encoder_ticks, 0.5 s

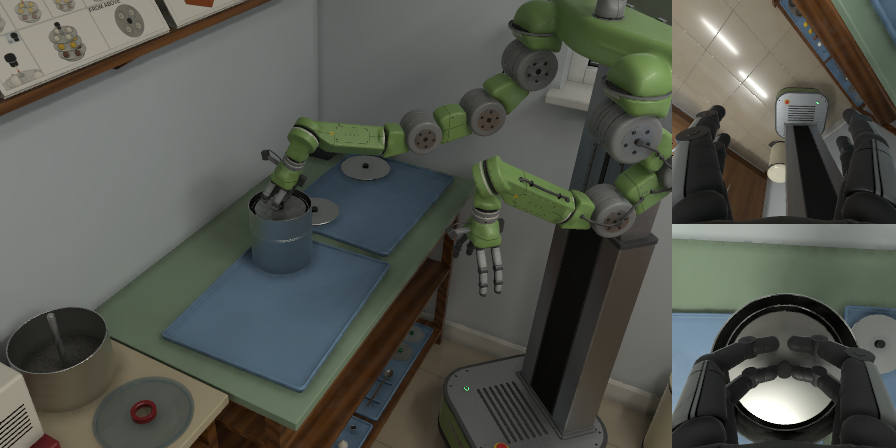R joints 5 41 22 37 137 95 -84, 744 -315 192, 32 -26 -91, -64 -77 0, 7, tips 19 -12 130, 18 12 131, -18 15 132, -18 -15 132. L joints -8 -57 94 81 109 160 -153, 355 158 228, 0 0 -100, 0 -100 0, 126, tips 18 74 147, 18 -74 147, -18 -74 147, -18 74 147. Torso joints 791. Base. Camera 1007 1234 1177, -23 -80 -56, -96 27 1
2105,2519,2296,2463,3611,3132,1095,7,19,-12,130,18,12,131,-18,15,132,-18,-15,132,1956,1395,3117,2966,3289,3874,308,126,18,74,147,18,-74,147,-18,-74,147,-18,74,147,791,0,0,2048

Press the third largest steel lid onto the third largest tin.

2105,2531,2262,2451,3629,3087,1122,7,19,-12,130,18,12,131,-18,-7,116,-18,7,115,1956,1398,3117,2962,3289,3874,308,126,18,74,147,18,-74,147,-18,-74,147,-18,74,147,791,0,0,2048
